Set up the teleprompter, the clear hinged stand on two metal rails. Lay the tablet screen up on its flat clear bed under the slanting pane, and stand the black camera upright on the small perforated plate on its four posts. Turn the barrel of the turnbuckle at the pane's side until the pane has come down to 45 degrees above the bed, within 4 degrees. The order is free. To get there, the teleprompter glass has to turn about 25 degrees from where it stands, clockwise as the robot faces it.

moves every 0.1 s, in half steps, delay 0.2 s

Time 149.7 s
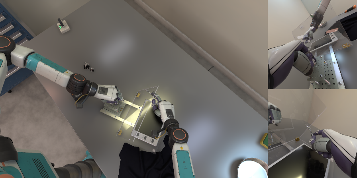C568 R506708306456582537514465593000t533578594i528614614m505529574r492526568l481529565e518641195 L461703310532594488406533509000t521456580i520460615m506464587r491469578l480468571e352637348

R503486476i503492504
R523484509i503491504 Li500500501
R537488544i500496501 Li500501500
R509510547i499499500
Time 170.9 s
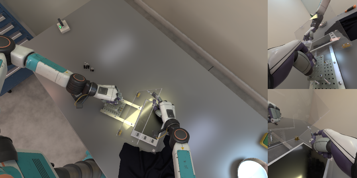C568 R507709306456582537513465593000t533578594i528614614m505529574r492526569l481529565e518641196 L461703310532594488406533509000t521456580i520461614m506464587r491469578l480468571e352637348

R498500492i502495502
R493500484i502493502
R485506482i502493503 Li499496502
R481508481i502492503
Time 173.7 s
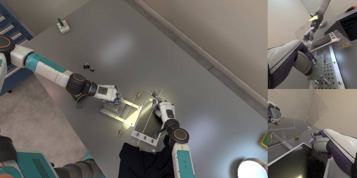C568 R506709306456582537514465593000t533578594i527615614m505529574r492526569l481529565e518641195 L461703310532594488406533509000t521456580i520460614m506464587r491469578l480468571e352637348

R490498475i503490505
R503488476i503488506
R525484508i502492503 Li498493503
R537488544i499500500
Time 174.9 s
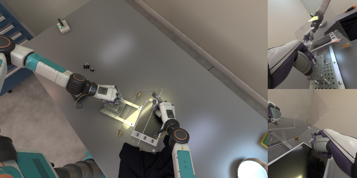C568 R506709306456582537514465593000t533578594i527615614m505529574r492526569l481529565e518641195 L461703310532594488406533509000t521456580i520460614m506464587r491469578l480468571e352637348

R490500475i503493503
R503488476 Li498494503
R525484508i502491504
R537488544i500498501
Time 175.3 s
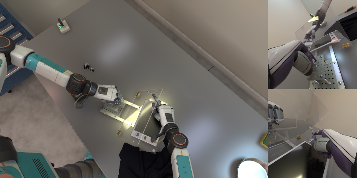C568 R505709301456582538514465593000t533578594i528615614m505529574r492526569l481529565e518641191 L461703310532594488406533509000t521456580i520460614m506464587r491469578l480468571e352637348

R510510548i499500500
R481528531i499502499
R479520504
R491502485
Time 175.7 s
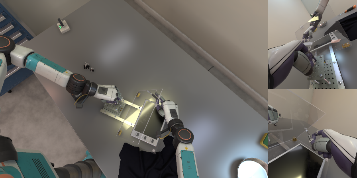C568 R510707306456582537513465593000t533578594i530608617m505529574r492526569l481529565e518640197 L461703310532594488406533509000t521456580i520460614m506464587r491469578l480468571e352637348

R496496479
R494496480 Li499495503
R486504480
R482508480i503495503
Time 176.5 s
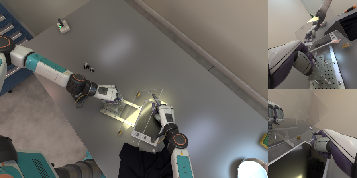C568 R505709301456582538514465593000t533578594i529615614m505529574r492526569l481529565e518641191 L461703310532594488406533509000t521456580i520460615m506464587r491469578l480468571e352637348

R510510548i499501500 Li498493503
R478528531
R477520503
R492502483i500501499
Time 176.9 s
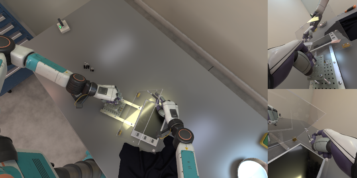C568 R510707306456582537513465593000t533578594i530608616m505529574r492526569l481529565e518639197 L461703310532594488406533509000t521456580i520460614m506464587r491469578l480468571e352637348

R497496477i501500500
R495498481
R487504483i502495502
R483508482i502491504
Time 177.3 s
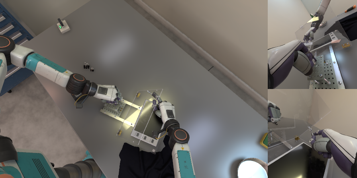C568 R506709305456582537514465593000t533578594i527616613m505529574r492526569l481529565e518641195 L461703310532594488406533509000t521456580i520460615m506464587r491469578l480468571e352637348

R491498476
R504486474i503489505 Li498492503
R525484508i502490504
R537488544i500499500e500500542 Li498492503
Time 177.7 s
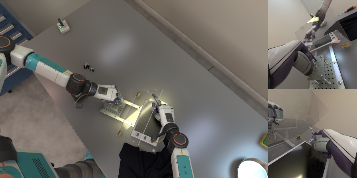C568 R505709301456582538514465593000t533578594i528615613m505529574r492526569l481529565e518640191 L461703310532594488406533509000t521456580i520460615m506464587r491469578l480468571e352637348

R509512547i500502500e494518544
R480530530i499503499 Li498492504e504504500
R481518505 Li498492504
R494500487i500501499 Li498493504
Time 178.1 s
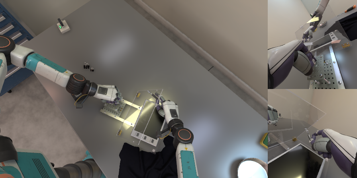C568 R509708307456582537513465593000t533578594i529609616m505529574r492526569l481529565e518640196 L461703310532594488406533509000t521456580i520459614m506464587r491469578l480468571e352637348

R498496487i501499500 Li498494503
Li498495503
Li499496503
Li499496502
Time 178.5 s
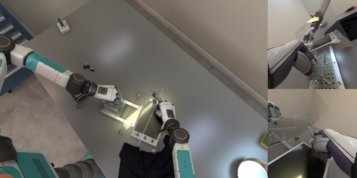C568 R507710306456582537514465593000t533578594i528614614m505529574r492526569l481529565e518642196 L461703310532594488406533509000t521456580i520460614m506464587r491469578l480468571e353636349

R499500497i502496502
R496500491 Li499496502
R493498484i502495502 Li499495503
R485504482i502493503
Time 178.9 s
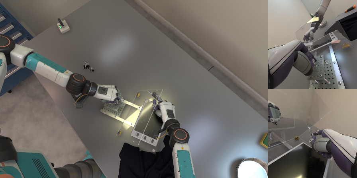C568 R507710306456582537514465593000t533578594i528614614m505529574r492526569l481529565e518642196 L461703310532594488406533509000t521456580i520460614m506464587r491469578l480468571e353636349

R481508481
R489500477i503488506
R500490477i503486506
R523486509i502490504 Li498494503
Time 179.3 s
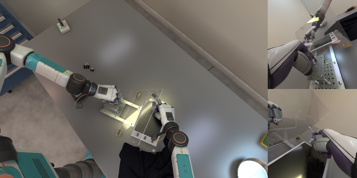C568 R506709303456582538515465592000t533578594i527618612m505529574r492526569l481529565e518642192 L461703310532594488406533509000t521456580i520461615m506464587r491469578l480468571e353636349

R537488544i499501499 Li498493503
R511510547i499505498
R481528531 Li498494502
R479520504 Li498492503
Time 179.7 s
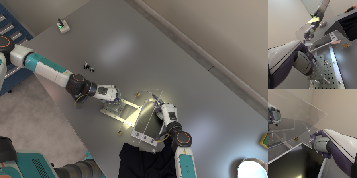C568 R508707303456582537513465593000t533578594i530605618m505529574r492526569l481529565e519639194 L460703310532594488406533509000t521456580i519460615m506464587r491469578l480468571e352636349

R491502485 Li498491504
R496494479
R496496479
R488504481i502496502
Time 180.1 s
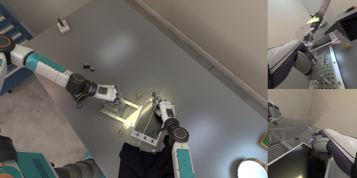C568 R506710307456582537514465593000t533578594i528613614m505529574r492526569l481529565e518642196 L461703310532594488406533509000t521456580i520460614m506464587r491469578l480468571e353636349

R481508481i502492504
R490500475
R503488476i503488506
R525484508i503491504 Li498490504
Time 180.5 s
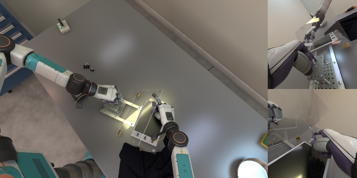C568 R506709303457582538515465593000t533578594i526620611m505529574r492526569l481529565e518641192 L460703310532594488406533509000t521456580i520460615m506464587r491469578l480468571e353636349

R537488544i500499500
R510512548i500502499
R481528531
R479520504
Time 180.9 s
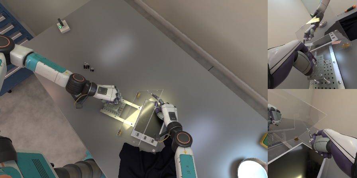C568 R509707304456582537513465593000t533578594i530608617m505529574r492526569l481529565e519639194 L460703310532594488406533509000t521456580i519459615m506464587r491469578l480468571e352636349

R492502483 Li498492504
R497494477
R494496480i501496502
R487504483 Li498492504
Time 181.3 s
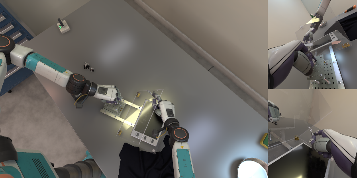C568 R506710307456582537513465593000t533578594i529613615m505529574r492526569l481529565e518642196 L460703310532594488406533509000t521456580i519459615m506464587r491469578l480468571e353636349

R481510481
R491500473i502491504
R504488474
R525484508i502489505 Li498491504
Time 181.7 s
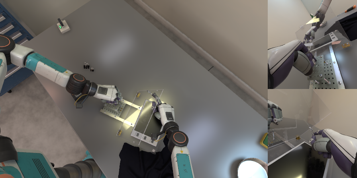C568 R506709303456582538515465592000t533578594i526620611m505529574r492526569l481529565e518641192 L461703310532594488406533509000t521456580i520460615m506464587r491469578l480468571e353636349

R536488545i501498501 Li498491503
R510510548i500501500 Li498491503
R481528531i500503499 Li498490504
R479520504
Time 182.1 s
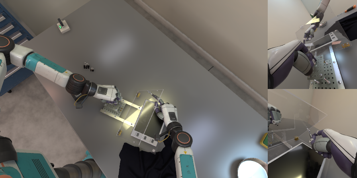C568 R509707304456582537513465593000t533578594i529607617m505529574r492526569l481529565e519639194 L460703310532594488406533509000t521456580i519459615m506464587r491469578l480468571e352636349

R492502483
R497496477 Li498492504
R494498480
R488504481i502494502
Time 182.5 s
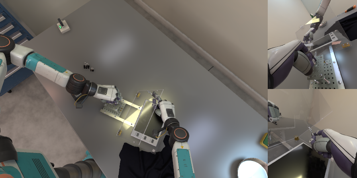C568 R507710307456582537514465593000t533578594i528614614m505529574r492526569l481529565e518642196 L460703310532594488406533509000t521456580i519459615m506464587r491469578l480468571e352636349

R481508481i502492503
R490498475
R504488474i503490505
R525484508i503492503
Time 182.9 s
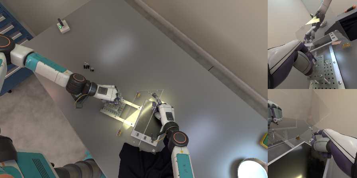C568 R506710303456582538515465593000t533578594i526620611m505529574r492526569l481529565e518641192 L461703310532594488406533509000t521456580i520460615m506464587r491469578l480468571e353636349

R534488544i500498501
R509512547i499500500
R481528531
R481518505i500501500
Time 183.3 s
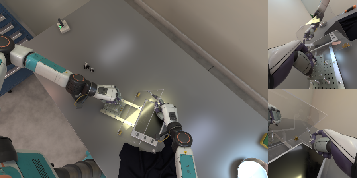C568 R509707303456582537513465593000t533578594i530609616m505529574r492526569l481529565e519639194 L460703310532594488406533509000t521456580i519459615m506464587r491469578l480468571e352636349

R493502484i500500501
R497496477i501499501
R494496480
R488504481i502493503
